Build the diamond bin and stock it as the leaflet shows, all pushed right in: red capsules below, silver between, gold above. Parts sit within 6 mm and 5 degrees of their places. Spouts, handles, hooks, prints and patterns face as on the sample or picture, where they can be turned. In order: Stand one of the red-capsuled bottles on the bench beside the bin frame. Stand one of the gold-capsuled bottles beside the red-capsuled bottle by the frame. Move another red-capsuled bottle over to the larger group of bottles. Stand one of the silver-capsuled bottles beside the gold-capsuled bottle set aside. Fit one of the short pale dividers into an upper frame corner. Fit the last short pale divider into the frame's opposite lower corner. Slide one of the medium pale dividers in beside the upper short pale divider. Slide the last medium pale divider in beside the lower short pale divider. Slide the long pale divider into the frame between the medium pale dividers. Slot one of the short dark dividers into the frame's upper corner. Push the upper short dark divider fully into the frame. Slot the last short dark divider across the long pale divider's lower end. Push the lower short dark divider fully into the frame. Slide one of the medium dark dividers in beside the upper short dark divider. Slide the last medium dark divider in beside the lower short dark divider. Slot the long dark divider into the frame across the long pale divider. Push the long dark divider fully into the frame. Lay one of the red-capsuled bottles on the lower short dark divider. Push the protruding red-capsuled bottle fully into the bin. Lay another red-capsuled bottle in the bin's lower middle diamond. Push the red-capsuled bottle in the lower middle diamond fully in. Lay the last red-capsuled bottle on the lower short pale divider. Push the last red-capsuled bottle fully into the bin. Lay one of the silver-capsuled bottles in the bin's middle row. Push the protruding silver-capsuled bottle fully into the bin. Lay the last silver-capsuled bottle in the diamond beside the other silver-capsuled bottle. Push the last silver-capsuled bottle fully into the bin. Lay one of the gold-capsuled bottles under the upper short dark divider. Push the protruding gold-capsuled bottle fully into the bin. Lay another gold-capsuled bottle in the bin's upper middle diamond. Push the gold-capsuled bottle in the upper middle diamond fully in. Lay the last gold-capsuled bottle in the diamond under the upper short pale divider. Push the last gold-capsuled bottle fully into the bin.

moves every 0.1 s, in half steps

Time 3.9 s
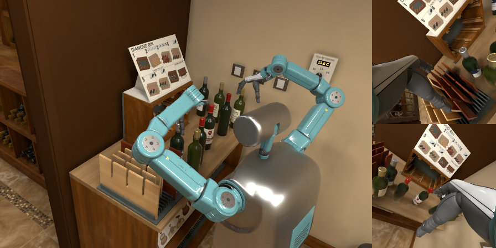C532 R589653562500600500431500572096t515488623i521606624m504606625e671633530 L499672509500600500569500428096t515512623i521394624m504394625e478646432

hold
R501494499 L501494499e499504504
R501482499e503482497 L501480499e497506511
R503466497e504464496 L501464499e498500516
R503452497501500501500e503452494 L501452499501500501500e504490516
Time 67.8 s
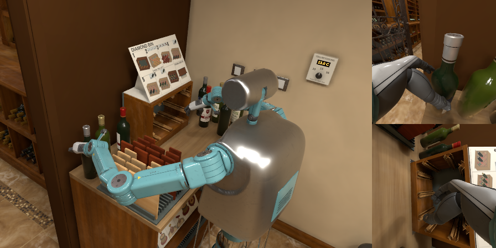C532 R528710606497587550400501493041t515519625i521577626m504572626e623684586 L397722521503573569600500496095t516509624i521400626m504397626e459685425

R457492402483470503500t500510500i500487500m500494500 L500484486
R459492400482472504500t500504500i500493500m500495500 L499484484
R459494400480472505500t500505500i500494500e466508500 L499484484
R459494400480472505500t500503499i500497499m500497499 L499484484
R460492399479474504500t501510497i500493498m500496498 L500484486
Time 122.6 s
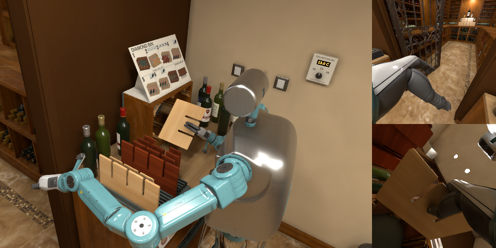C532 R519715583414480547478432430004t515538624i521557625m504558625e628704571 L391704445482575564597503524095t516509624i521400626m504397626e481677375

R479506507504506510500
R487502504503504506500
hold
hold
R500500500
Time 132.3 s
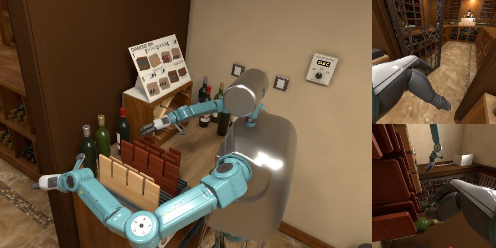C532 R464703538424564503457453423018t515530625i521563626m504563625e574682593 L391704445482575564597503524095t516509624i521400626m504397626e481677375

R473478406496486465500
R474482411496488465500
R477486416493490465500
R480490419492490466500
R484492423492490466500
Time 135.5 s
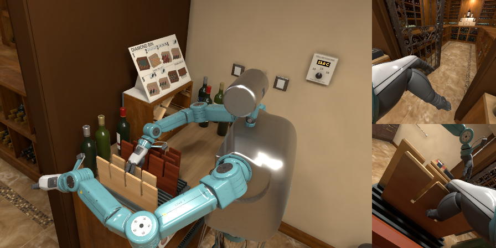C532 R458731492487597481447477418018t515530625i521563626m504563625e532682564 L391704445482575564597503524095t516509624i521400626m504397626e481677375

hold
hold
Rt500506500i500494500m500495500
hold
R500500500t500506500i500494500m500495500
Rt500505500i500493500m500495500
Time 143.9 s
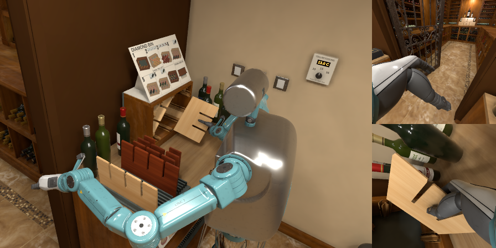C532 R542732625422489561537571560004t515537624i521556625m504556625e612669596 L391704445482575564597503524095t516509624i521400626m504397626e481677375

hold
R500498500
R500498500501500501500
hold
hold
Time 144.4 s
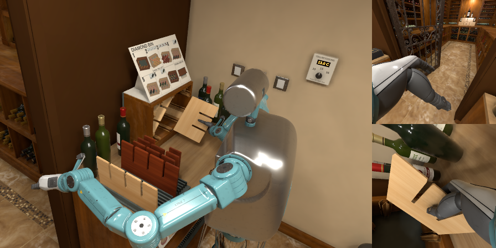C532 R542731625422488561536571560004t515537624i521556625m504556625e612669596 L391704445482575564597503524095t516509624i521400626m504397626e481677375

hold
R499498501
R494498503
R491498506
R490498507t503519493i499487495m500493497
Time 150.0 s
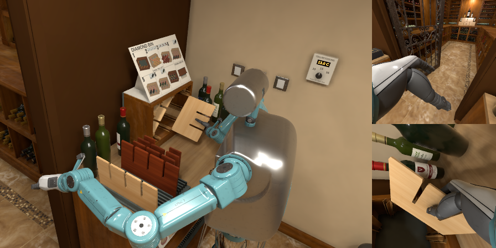C532 R538732627424480562534569565004t515537624i521556625m504556624e607674596 L391704445482575564597503524095t516509624i521400626m504397626e481677375

R509498494
R517498489
R521500485m500495499
R521500485
R514498492
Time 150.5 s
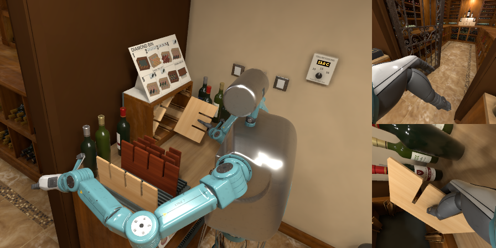C532 R542732625424480562534569564004t515537624i521556625m504557625e609673596 L391704445482575564597503524095t516509624i521400626m504397626e481677375

hold
R500500500
hold
hold
hold
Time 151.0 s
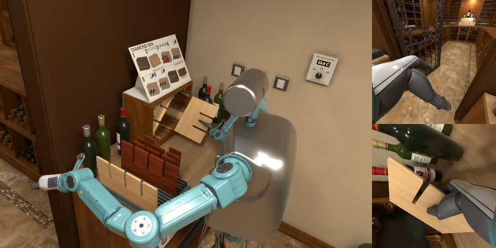C532 R543732624424480562534568565004t515537624i521556625m504557625e609673595 L391704445482575564597503524095t516509624i521400626m504397626e481677375

R496498501496502504500
R491500503493502507500
hold
R499500501499500501500
R500498500
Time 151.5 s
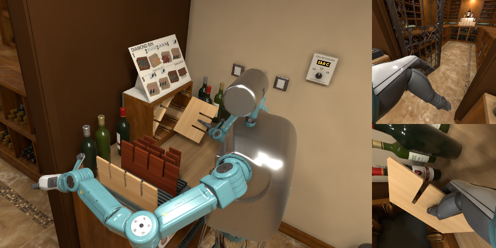C532 R542732625425480563532572562004t515537624i521556625m504557625e609673596 L391704445482575564597503524095t516509624i521400626m504397626e481677375

hold
hold
hold
hold
R497498503
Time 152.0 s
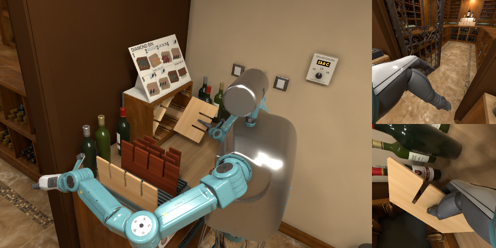C532 R542732625425480563532572562004t515537624i521556625m504557625e609672596 L391704445482575564597503524095t516509624i521400626m504397626e481677375

R494498506
R491498506
R491498506
R489498506
R489500506
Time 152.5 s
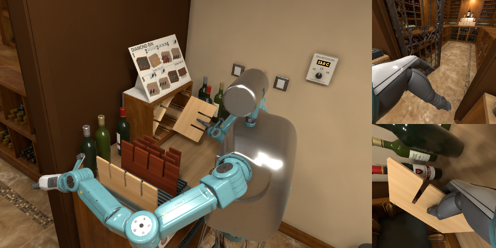C532 R540732626425480563532572562004t515537624i521556625m504557625e608673596 L391704445482575564597503524095t516509624i521400626m504397626e481677375

R490500507
R491500506
R490502501
R490504498
R491502503500498500500
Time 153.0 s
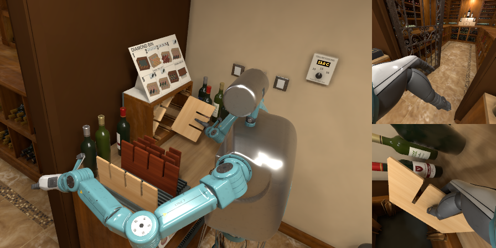C532 R537732627425480563532572562004t515537624i521556625m504557625e607674596 L391704445482575564597503524095t516509624i521400626m504397626e481677375

R493498507499496499500
R496494510497496497500
R497492508497498497500
R497492508497496497500
R496494510
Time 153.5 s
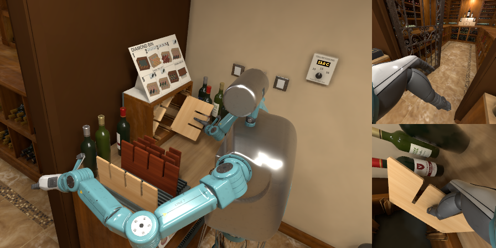C532 R536731629422483561532572561004t515537624i521556625m504557625e608672596 L391704445482575564597503524095t516509624i521400626m504397626e481677375

R496494510499496499500
R496496507
hold
hold
hold
Rt504519493m500493497
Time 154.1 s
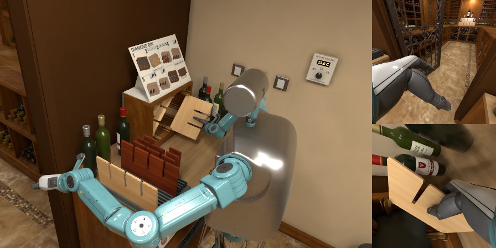C532 R535731631421484560532573561004t515537624i521556625m504557625e609671596 L391704445482575564597503524095t516509624i521400626m504397626e481677375

hold
hold
R483498511
R463500522
R450500532
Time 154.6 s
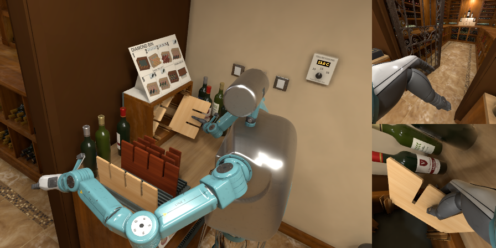C532 R531731633421484560532572561004t515537624i521556625m503557625e607672596 L391704445482575564597503524095t516509624i521400626m504397626e481677375

R444500535
R443498536
R443498536
R442498537
R443500539
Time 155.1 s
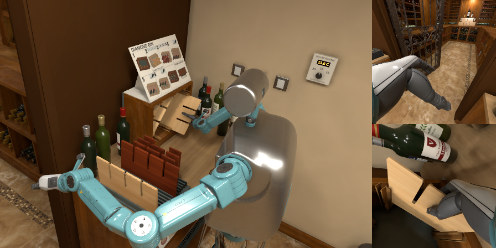C532 R515731643421484560532572561004t515537624i521556625m503557625e597677596 L391704445482575564597503524095t516509624i521400626m504397626e481677375

R443500539e452512499
R444498538
R446498536
R450500532
R462498524
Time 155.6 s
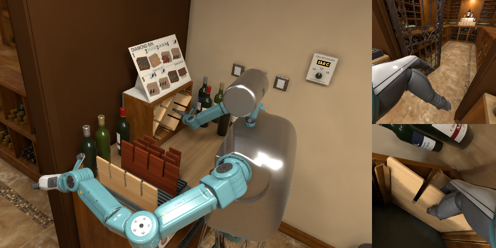C532 R500731653421484560531572561004t515537624i521555625m503556625e584681595 L391704445482575564597503524095t516509624i521400626m504397626e481677375

R474498517
R489498508
hold
hold
R496498501500500500500
hold
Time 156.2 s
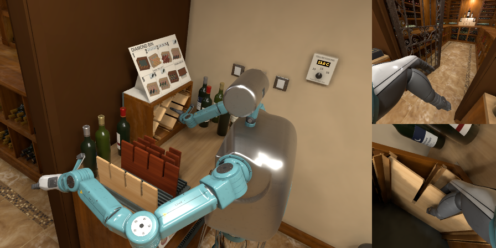C532 R498731655421484560532572561004t515537624i521555625m503556625e581682595 L391704445482575564597503524095t516509624i521400626m504397626e481677375

R500500500
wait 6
Rt502520492m501494497
Rt502519493i499489496
R500500500t501509497i500495498m500497499
Rt501500500i501500500m499500500
Rt500499500i500501500m500501500
Rt500498500i500502500m500502500
Rt500498500i499502500m500502500
Rt500497500i500503500m500503500
Rt500496500i500506500m500505500
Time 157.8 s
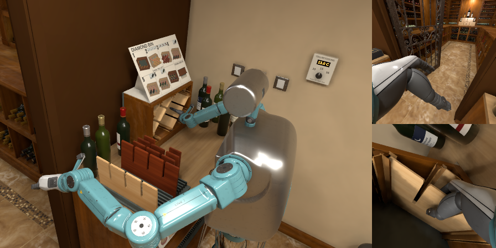C532 R497731655421484560532572561011t515534625i521559626m503560625e581682595 L391704445482575564597503524095t516509624i521400626m504397626e481677375

Ri500505500m501504500
Rt501498500i500503500
hold
hold
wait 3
R509500494
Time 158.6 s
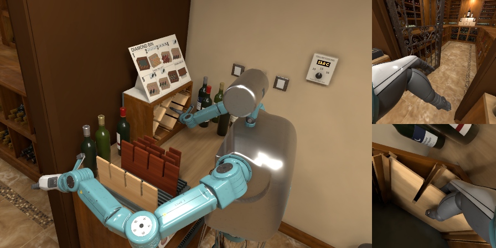C532 R498731655421484560532572561018t515531624i521563626m504563625e581682595 L391704445482575564597503524095t516509624i521400626m504397626e481677375

R521500488
R536500479
R547500468
R556500462
R557500464
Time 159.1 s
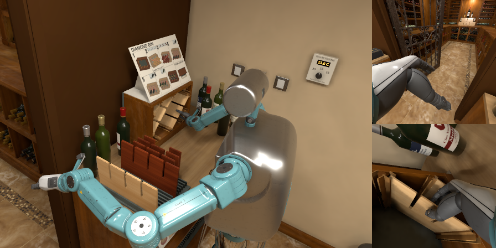C532 R510731647421484560532573561018t515531624i521563626m504563625e591679596 L391704445482575564597503524095t516509624i521400626m504397626e481677375

R550498468
R539500474
R523500483
hold
hold
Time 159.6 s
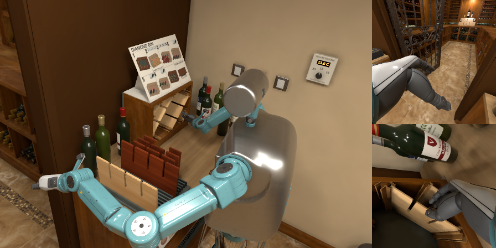C532 R517731642421484560532572561018t515531624i521563626m504563625e598677597 L391704445482575564597503524095t516509624i521400626m504397626e481677375

hold
R500500500
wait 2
R520500486499500499500
R536498471494502500500
R532490455484504504500
R518484449473504507500
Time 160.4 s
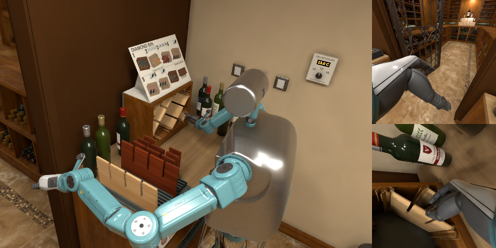C532 R522730637422487562532576556018t515531624i521563626m504563625e602674597 L391704445482575564597503524095t516509624i521400626m504397626e481677375

R501480452467506509500
R491478456465506509500
R488478456465506509500
R489478457466506508500
R488478459466506508500
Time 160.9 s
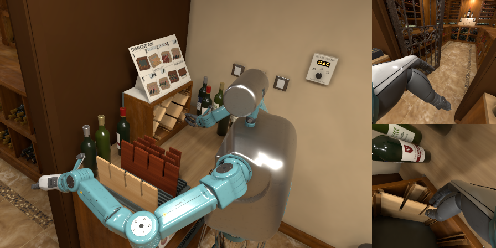C532 R521725624427502568528592527018t515531624i521563626m504563625e607668597 L391704445482575564597503524095t516509624i521400626m504397626e481677375

R488478459463506508500
R486478457463506508500
R486478457465506509500
R486478457465508509500
R484478457465508507500
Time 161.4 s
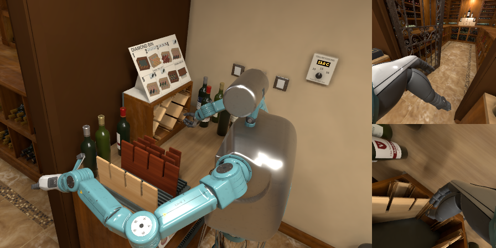C532 R518720613430520569520598493018t515531624i521563626m504563625e608664597 L391704445482575564597503524095t516509624i521400626m504397626e481677375

R479480453463508505500
R474480447463508502500
R470478446463508500500
R465480444465508498500
R461482440463508497500e448502506
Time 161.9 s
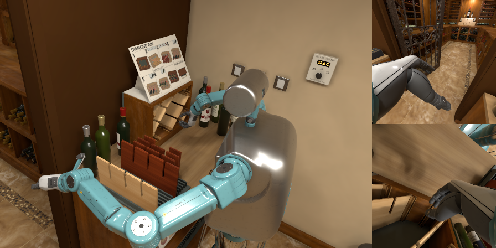C532 R511715598435542564517590459018t515531624i521563626m504563625e601665598 L391704445482575564597503524095t516509624i521400626m504397626e481677375

R457480439463508494500
R451480436465508492500
R448484433465510490500
R446484430466510488500
R443482430466508485500
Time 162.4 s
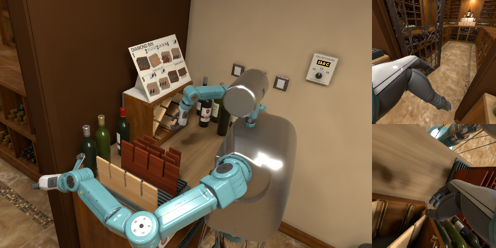C532 R498711580445566551519569431018t515531624i521563626m504563625e581666598 L391704445482575564597503524095t516509624i521400626m504397626e481677375

R441484429468508484500
R439484426469510485500
R437486421468512487500e414500469
R439486417468514487500e417498464
R439486414470518487500e421500459
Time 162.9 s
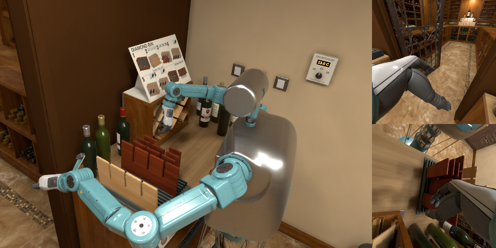C532 R482707558460586532519542411018t515531624i521563626m504563625e557667590 L391704445482575564597503524095t516509624i521400626m504397626e481677375

R442488412473522487500
R443490410478524488500
R446490407479526490500
R447490406480528491500
R449490405483530491500
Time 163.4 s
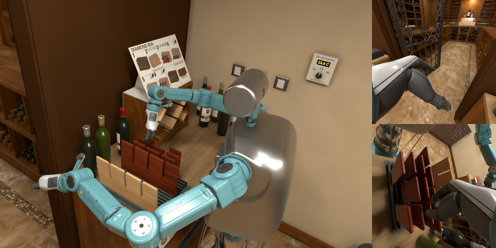C532 R468705533477595520500520402018t515531624i521563626m504563625e538668576 L391704445482575564597503524095t516509624i521400626m504397626e481677375

R452492405486532491500
R455492405487534490500e453490440
R455494405487534490500e456486437
R456492406489534491500
R457494405489534491500
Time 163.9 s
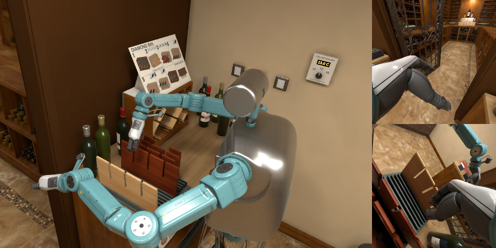C532 R456703506492599513471510405018t515531624i521563626m504563625e524666558 L391704445482575564597503524095t516509624i521400626m504397626e481677375

R456494406490534490500
R459502409492534491500e468480422
R464514418490530493500e475472432
R475528446493520496500e488488453
R486538477497512500500e495500480
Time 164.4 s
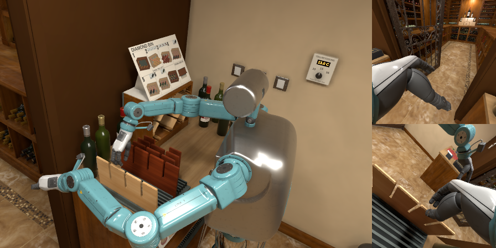C532 R447705484503600506447507415018t515531624i521563626m504563625e517661539 L391704445482575564597503524095t516509624i521400626m504397626e481677375

R494530494
hold
hold
hold
hold
R503516500499500499500
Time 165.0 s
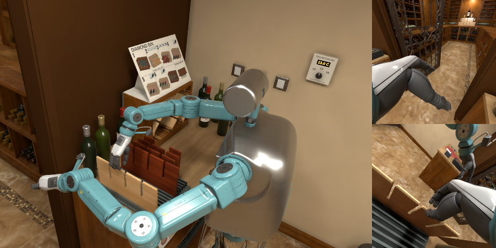C532 R446709483503600505445506417018t515531624i521563626m504563625e517662539 L391704445482575564597503524095t516509624i521400626m504397626e481677375

R504530499499498499500
R503536500
R503536500
R503534503501500499500
R503532503
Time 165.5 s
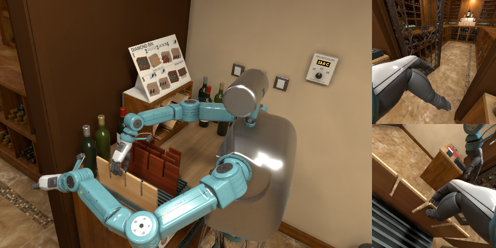C532 R447718483504600505446506416018t515531624i521563626m504563625e517667539 L391704445482575564597503524095t516509624i521400626m504397626e481677375

R501534501
R501540501
R501544501
R501544501
R501544501
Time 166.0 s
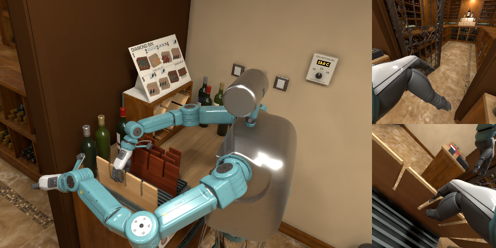C532 R447728484504600505446507416018t515531624i521563626m504563625e518673538 L391704445482575564597503524095t516509624i521400626m504397626e481677375

R503538503
R500522503
hold
R500500500
hold
Rt500504500i500496500m500497500
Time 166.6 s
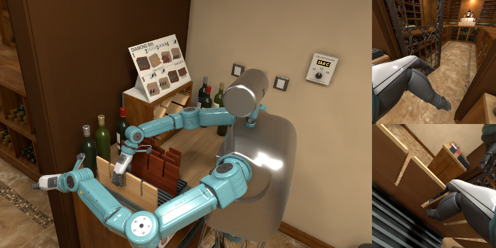C532 R448734484504600505446507416018t515531624i521563626m504563625e519676537 L391704445482575564597503524095t516509624i521400626m504397626e481677375

Rt500506500i500494500m500495500
Ri500494500m500495500
Rt500505500i500494500m500495500
Ri500493500m500495500
Rt500500499i500499500m500495500
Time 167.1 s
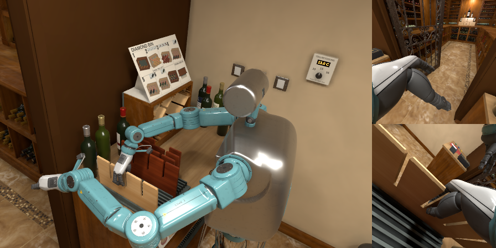C532 R448734484504600505446507416007t515536625i521557627m504557626e519676537 L391704445482575564597503524095t516509624i521400626m504397626e481677375

Rt500505498i500495498m500499499
Rt501514495i500492496m500498498
Rt502521493i499488495m500496497
Rt502522492i499487494m500495497
hold
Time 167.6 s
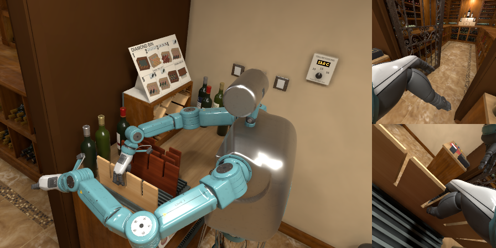C532 R448734484504600505446507416004t515537624i521556626m504556625e519676537 L391704445482575564597503524095t516509624i521400626m504397626e481677375

Ri499486494m501494497
Rt502519493
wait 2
R500476500e496480507
R499450499
R497430500
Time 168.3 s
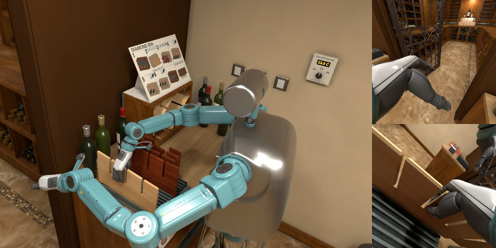C532 R447727484504600505446507416004t515537624i521556626m505556625e518672538 L391704445482575564597503524095t516509624i521400626m504397626e481677375

R500422500
R499416501
R497414500500500500500
R499408499
R503402500e499434501
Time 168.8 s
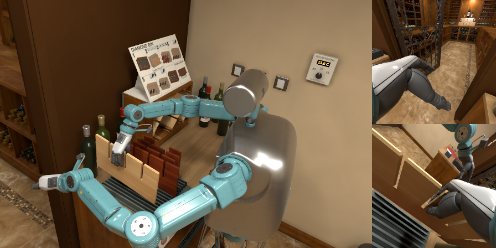C532 R447704484503600505446506416004t515537624i521556626m505556625e517661540 L391704445482575564597503524095t516509624i521400626m504397626e481677375

R513396507501502499500e506422511
R525396517504504496500
R546408527507506493500
R565424538510510490500
R577440548513512487500
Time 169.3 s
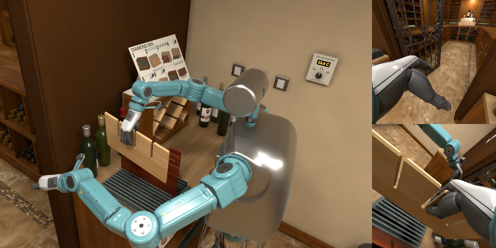C532 R459680491509599512441515420004t515537624i521556625m505556625e521644548 L391704445482575564597503524095t516509624i521400626m504397626e481677375

R584452555513510487500
R587464558513508487500
R588474562513506487500
R585486568513502487500
R583498573511496489500e553490566
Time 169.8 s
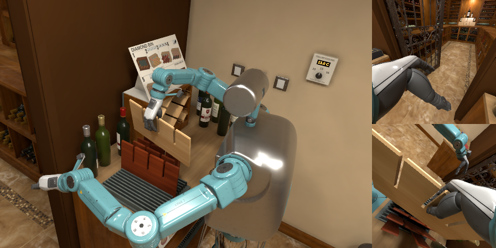C532 R482673508519596523440530426004t516537624i521556626m505556625e532637566 L391704445482575564597503524095t516509624i521400626m504397626e481677375

R578514577509490492500
R574526579507484493500
R567540580504478496500
R560552581503474497500
R550562580500470497500e567544557
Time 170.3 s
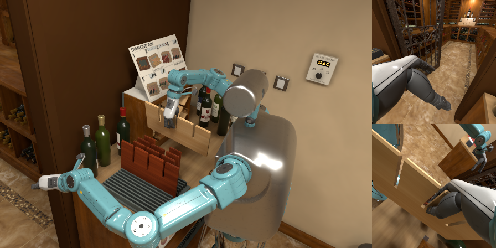C532 R500683530517594531455535418004t516537624i521556626m505556625e548643584 L391704445482575564597503524095t516509624i521400626m504397626e481677375

R544568577499468499500t502520492m500495498
R541572577500466500500
R540572575499466501500
R540572575497466500500
R540572575499466501500
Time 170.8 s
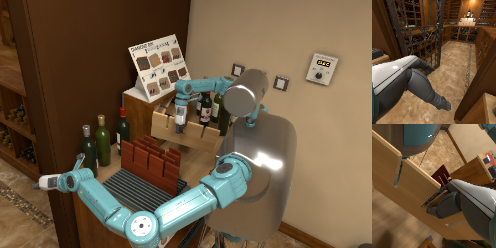C532 R511703551506594532483533407004t516537624i521556626m505556625e567656595 L391704445482575564597503524095t516509624i521400626m504397626e481677375

R539572577499466501500
R539570577500466500500e559522512
R539568574504464501500e552516508
R539566571507462502500e548512506
R536558566511464500500
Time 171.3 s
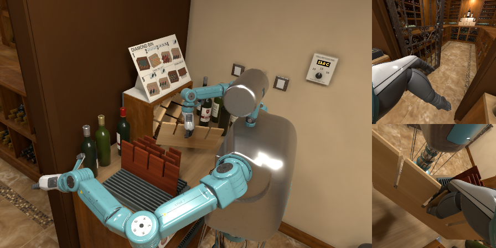C532 R521722572493594535513535407004t516537624i521556626m505556625e583662599 L391704445482575564597503524095t516509624i521400626m504397626e481677375

R532548558517464500500
R528536548520466500500
R524528538523468500500
R519518529527472502500
R514510520530474502500
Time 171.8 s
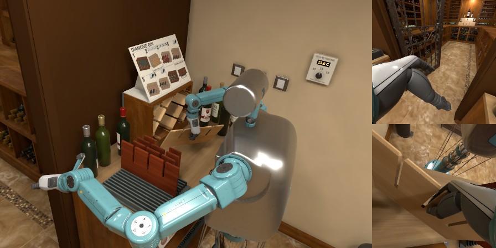C532 R527730584479585549538553424004t516537624i521556626m505556625e589664599 L391704445482575564597503524095t516509624i521400626m504397626e481677375

R511502514531476500500
R510498510533478502500
R508496509533480502500
R510498507533480502500
R510498507533478502500
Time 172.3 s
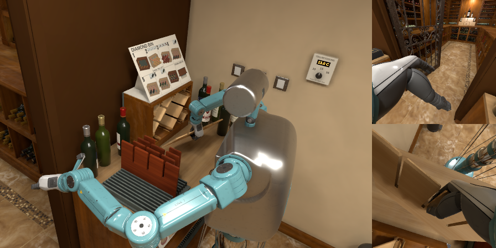C532 R529730587466566567550573453004t516537624i521556626m504556625e589665599 L391704445482575564597503524095t516509624i521400626m504397626e481677375

R511498509533478502500
R510498510531478503500
R510498510531478503500
R510496510533478502500
R510498510534478503500
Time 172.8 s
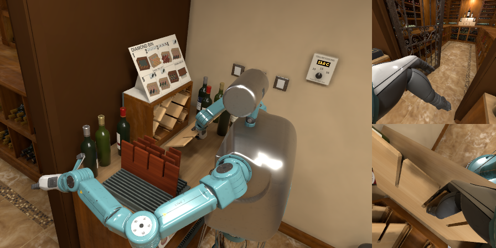C532 R531728591449544574554583488004t516537624i521556626m504556625e590667599 L391704445482575564597503524095t516509624i521400626m504397626e481677375

R510498510534480503500
R510498513533480502500
R508498511533478502500e504508499
R508498511531478503500e507506499
R510498513532478505500
